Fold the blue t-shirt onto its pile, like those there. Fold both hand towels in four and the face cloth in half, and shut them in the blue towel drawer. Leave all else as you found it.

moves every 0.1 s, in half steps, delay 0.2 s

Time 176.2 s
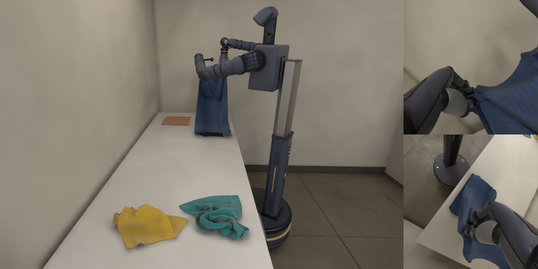C522 R551551750502585553496553415000t516547624i523559627m503549626r487547622l472549609e623510758 L502551753503585553496553415000t515464624i521450626m503451627r487453621l472452609e506546631

R501484502 L501484502e496482500
R500490500 L500490500
hold
R499500498
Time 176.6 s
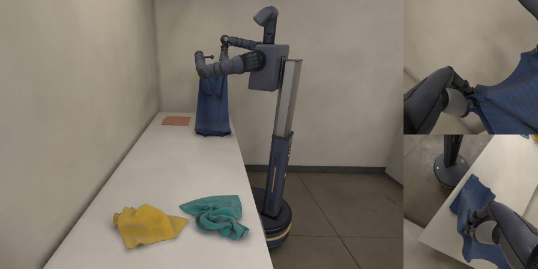C522 R552547751502585553496553415000t516547624i523559627m503549626r487547622l472549609e623507758 L502548753503585553496553415000t515464624i521450626m503451627r487453621l472452609e505542631

hold
hold
hold
hold
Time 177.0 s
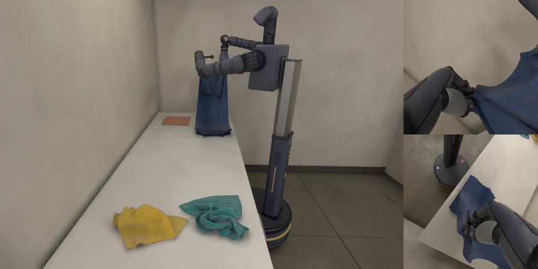C522 R552547751502585553496553415000t516547624i523559627m503549626r487547622l472549609e623507758 L502548753503585553496553415000t515464624i521450626m503451627r487453621l472452609e505543631

hold
hold
hold
hold
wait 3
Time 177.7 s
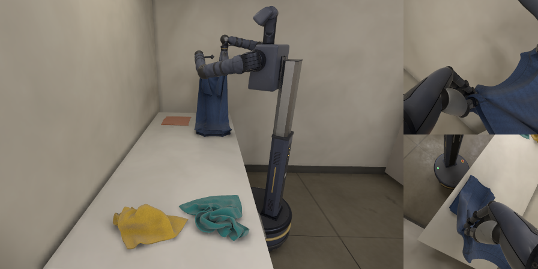C522 R552547751502585553496553415000t516547624i523559627m503549626r487547622l472549609e623507758 L502548753503585553496553415000t515464624i521450626m503451627r487453621l472452609e505543631

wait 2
R501510502499500498500 L499510503498498501500
R502520505 L498520505
R502526508 L501526506e500502500
R501528506 L501528506e497498497
R501532506 L498530505e499500498
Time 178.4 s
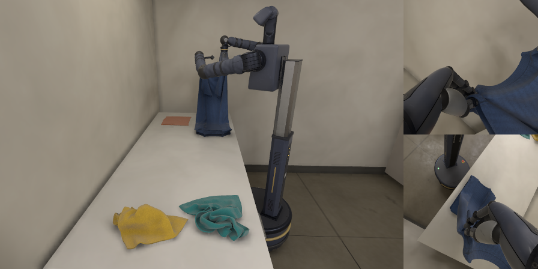C522 R552549751503585553496553415000t516547624i523559627m503549626r487547622l472549609e623508758 L502550754502585552497552415000t515464624i521450626m503451627r487453621l472452609e506543632

R500532504 L498530505e500498500
R500534504t505542473 L501534506
R500536504 L500534504e503506501
R500538504 L500536504e502504499
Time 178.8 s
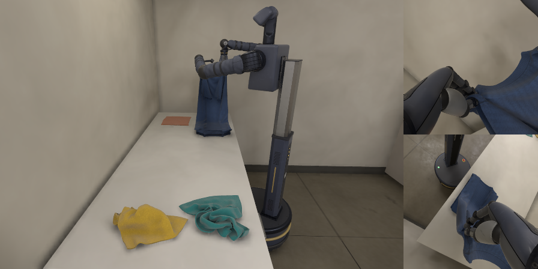C522 R552557753503585553497553415000t516547624i523559627m503549626r487547622l472549609e624512758 L501558755502585552497552415000t515464624i521450626m503451627r487453621l472452609e506543632

R500538504 L499538503e499502498
R501540502 L501540502e503508501
R500540500 L497540499e504512498
R498542496 L499540498e504514498
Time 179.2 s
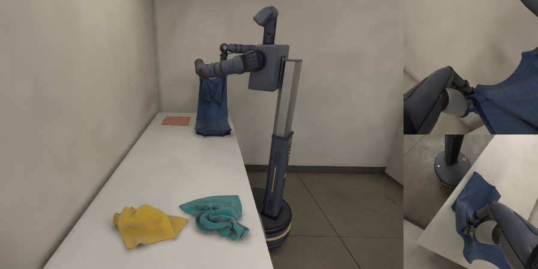C522 R552565754503585553497553415000t516547624i523559627m503549626r487547622l472549609e625515759 L501566756502585552497552415000t515464624i521450626m503451627r487453621l472452609e506544632

R498544496 L498542496e505518496
R498544496 L498542495e505520496
R499542494 L498544495
R500544491 L498542492
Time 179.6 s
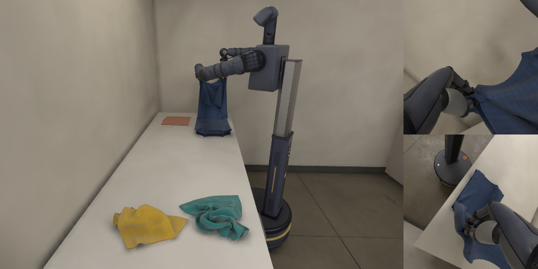C522 R551575754503585553496553415000t516547624i523559627m503549626r487547622l472549609e624518759 L501575756502585552497553415000t515464624i521450626m503451627r487453621l472452609e507548631

R499542489 L500540491
R499540487 L499540487
R499540483 L499540483
R499538474 L498536472
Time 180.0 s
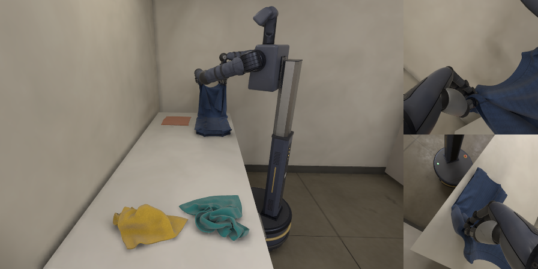C522 R551584752503585553497553415000t516547624i523559627m503549626r487547622l472549609e623522759 L501584754502585552497552415000t515464624i521450626m503451627r487453621l472452609e509554630

R499534465498498501500 L497534464
R499532454 L497534455498500501500
R499534450498500501500e481508498 L499536450
R496536449 L499536450
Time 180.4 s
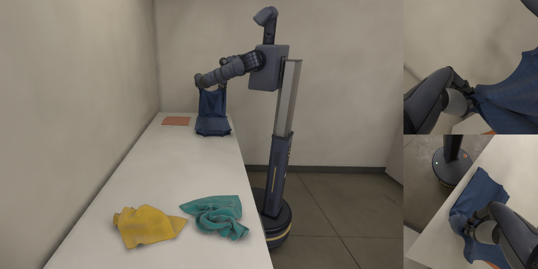C522 R551591747503585553497553415000t516547624i523559627m503549626r487547622l472549609e622524759 L500591750502585552497553415000t515464624i521450626m503451627r487453621l472452609e507558625

R497538451498500501500 L497540451
R499544450 L496542449497500499500e487516453
R500546447497500499500 L498544448
R500546447 L500546447
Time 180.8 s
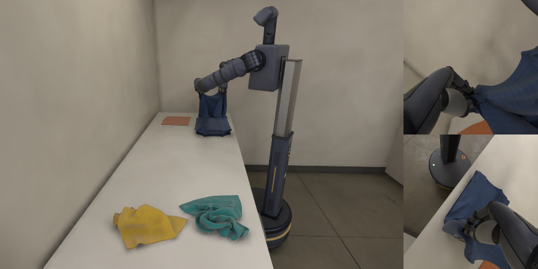C522 R550600735502586552497552414000t516547624i523559627m503549626r487547622l472549609e617528758 L500601737501586552497552414000t515464624i521450626m503451627r487453621l472452609e503563612

R499546445498500501500 L499548445498502501500
R498546444 L499546445
R500546447498500501500 L499546445
R499544450 L500546447497500499500
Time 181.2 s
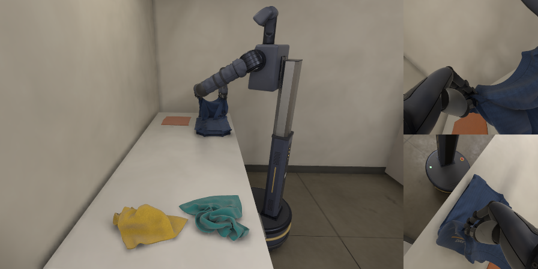C522 R550609725503586551497551414000t516547624i523559627m503549626r487547622l472549609e612532757 L499609728501586551496551414000t515464624i521450626m503451627r487453621l472452609e502567604

R499542450 L499544450
R500542452498500501500 L499540454
R501540453e472520486 L499540454
R500538456 L500538456
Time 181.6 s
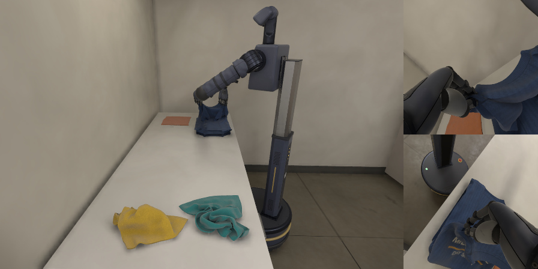C522 R550619714503586550497550414000t516547624i523559627m503549626r487547622l472549609e606538754 L499619716502587550496550413000t515464624i521450626m503451627r487453621l472452609e503571595

R499536459 L501536458498500501500
R500534461498500501500 L500534461
R500532462 L499532463
R501530464 L499532465
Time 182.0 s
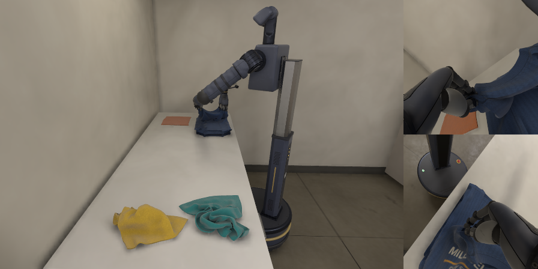C522 R550629703503587550497550413000t516547624i523559627m503549626r487547622l472549609e599545750 L499628706501587549496549413000t515464624i521450626m503451627r487453621l472452609e506576585

R500528467 L500530467
R500526471498500501500 L499526470
R499524474 L499524474497500499500
R501514484 L500514485
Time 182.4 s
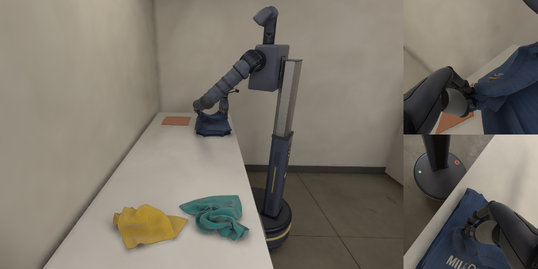C522 R550634697502587549497549413000t516547624i523559627m503549626r487547622l472549609e595549747 L499634699501587549496549413000t515464624i521450626m503451627r487453621l472452609e510580581

L499504494
hold
hold
hold
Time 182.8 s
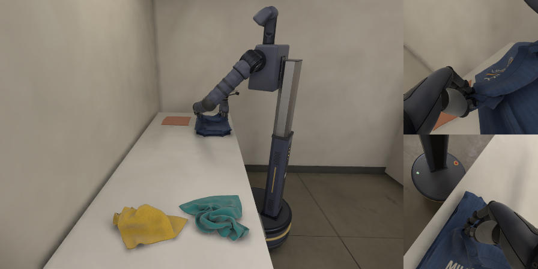C522 R550638693502587549496549413000t516547624i523559627m503549626r487547622l472549609e594552745 L499637695502588548496548412000t515464624i521450626m503451627r487453621l472452609e511582578

hold
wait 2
R498504495 L502506495
R494510487 L501512488502500499500
R494514483 L501516482
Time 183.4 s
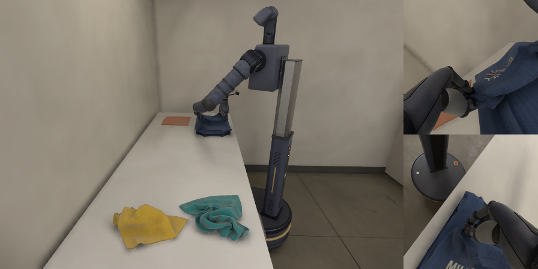C522 R550638693502587548496548413000t516547624i523559627m503549626r487547622l472549609e594552745 L499638695502588548496548412000t515464624i521450626m503451627r487453621l472452609e512583578

R497514479 L500516480
R500516476 L500518476
R500520476 L502520475
R501522473 L499518474
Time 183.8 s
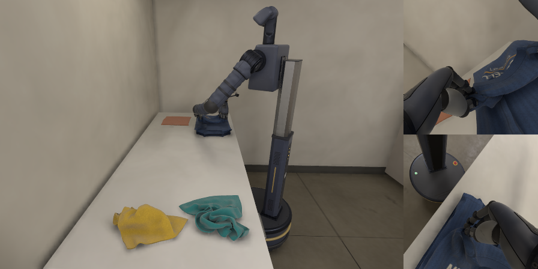C522 R549641689502587549496549413000t516547624i523559627m503549626r487547622l472549609e591555742 L499642691502587549496549413000t515464624i521450626m503451627r487453621l472452609e516586575

R500520471 L498520472
R499520470 L499522470
R499520470 L500520471e512506483
R500520471 L500520471
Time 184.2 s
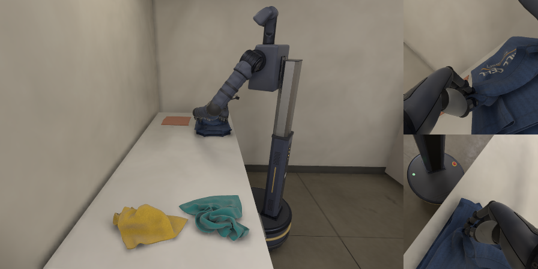C522 R549646683502587549496549413000t516547624i523559627m503549626r487547622l472549609e588559738 L499646685502587549497549413000t515464624i521450626m503451627r487453621l472452609e520589571

R501518473 L500520471498500501500
R499518474498500501500 L499518474
R500516476 L500518476
R501514478 L500516476
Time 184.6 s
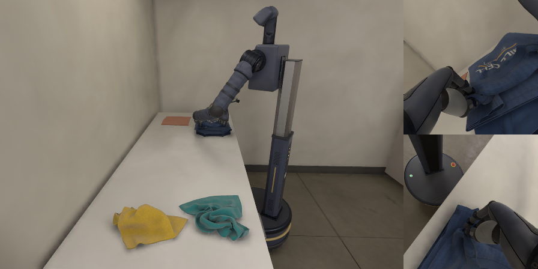C522 R549650677502588548496548412000t516548624i523559627m503549626r487547622l472549609e586563734 L499650679502588548496548413000t515464624i521450626m503451627r487453621l472452609e522590568

R500512480498500501500 L499514478497500499500
R501510482 L499512483
R500508485497500499500 L500510487
R500506491 L500508491
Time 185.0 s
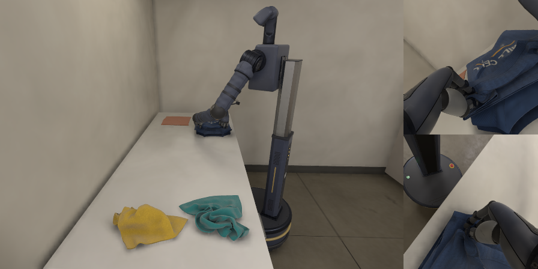C522 R549653673502588547496547412000t516548624i523559627m503549626r487547622l472549609e585565731 L499653675502588548497548412000t515465624i521450626m503450627r487453621l472452609e524591565

hold
hold
L501502497498500501500
hold
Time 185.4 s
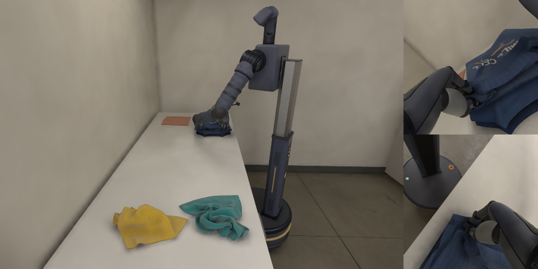C522 R549653671502588547496547412000t516548624i523559627m503549626r487547622l472549609e584566730 L499653674502588548496548412000t515465624i521450626m503450627r487453621l472452609e525591565

L499502498
hold
R500500500498500501500 L500504500497502499500
R500502500487500501500 L501506502485502500500
R499504503477500502500 L501508502474502501500
